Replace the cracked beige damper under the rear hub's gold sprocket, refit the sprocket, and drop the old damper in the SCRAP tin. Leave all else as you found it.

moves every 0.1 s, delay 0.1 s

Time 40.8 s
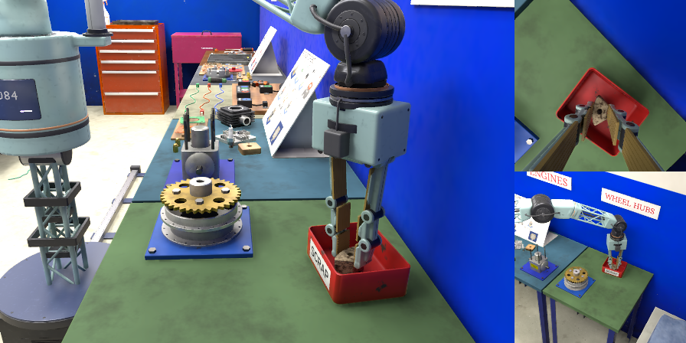C522 R540593401503600498565496424033e450473474

hold
hold
R500493500
R500484500
R500471500
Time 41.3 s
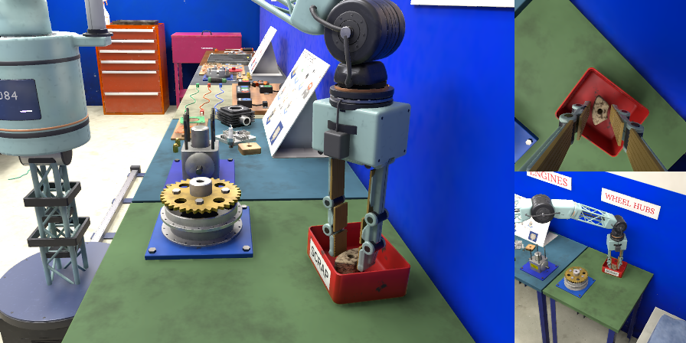C522 R541593401504600498565496424045e450472474

R500463500
R500456500
R500453500500500501529
R499458501
R500467501
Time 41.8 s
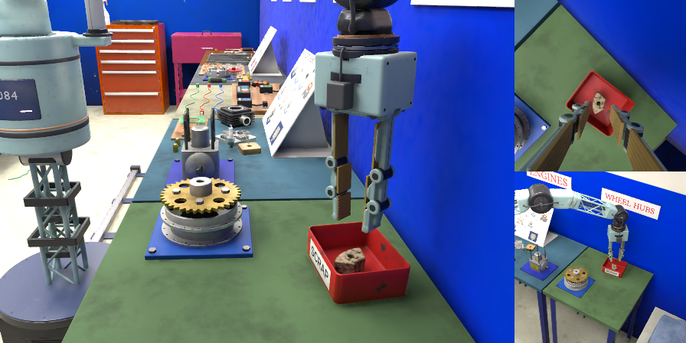C522 R541573401504600497565495424045e449456475

R500478500
R500486500
hold
hold
R500501500
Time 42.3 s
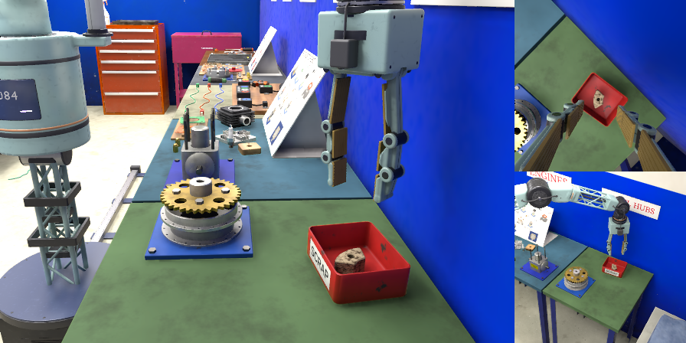C522 R541562401503600497565496424075e448450476

R500500500
hold
hold
hold
hold
